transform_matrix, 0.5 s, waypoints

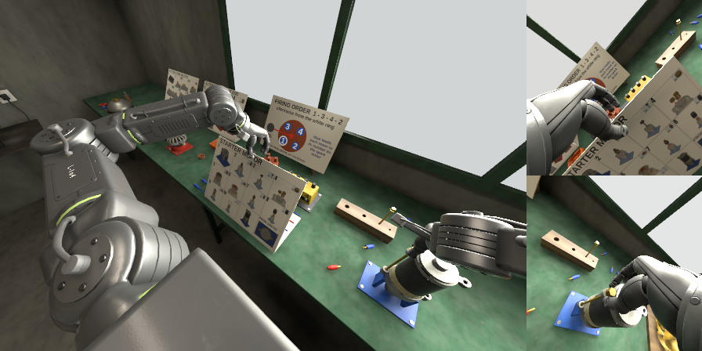R 479 -112 247, -2 0 -100, 97 -23 -2, 10, tips 13 24 104, 14 54 105, 6 38 53, -8 34 49, -18 34 44. L 454 357 317, 0 0 -100, -98 18 0, 33, tips 12 -16 105, 20 -62 105, 5 -63 106, -8 -34 55, -18 -33 50. Base. Camera 116 54 665, 55 45 -70, 64 -77 0
right matrix: 0.226 0.974 -0.017 0.479 0.974 -0.226 -0.004 -0.112 -0.008 -0.016 -1.000 0.247; gripper: 0.010; thumb: 0.013 0.024 0.104; index: 0.014 0.054 0.105; middle: 0.006 0.038 0.053; ring: -0.008 0.034 0.049; little: -0.018 0.034 0.044
left matrix: -0.175 -0.985 -0.001 0.454 -0.985 0.175 -0.005 0.357 0.005 0.000 -1.000 0.317; gripper: 0.033; thumb: 0.012 -0.016 0.105; index: 0.020 -0.062 0.105; middle: 0.005 -0.063 0.106; ring: -0.008 -0.034 0.055; little: -0.018 -0.033 0.050
base: 0.000 0.000 0.000

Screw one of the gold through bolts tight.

right matrix: -0.792 0.610 -0.006 0.479 0.610 0.792 -0.004 -0.115 0.003 -0.007 -1.000 0.248; index: 0.013 0.056 0.105; middle: 0.006 0.037 0.058; ring: -0.008 0.034 0.053; little: -0.018 0.034 0.047
left matrix: -0.175 -0.985 -0.002 0.454 -0.985 0.175 -0.004 0.356 0.004 0.001 -1.000 0.317; gripper: 0.034
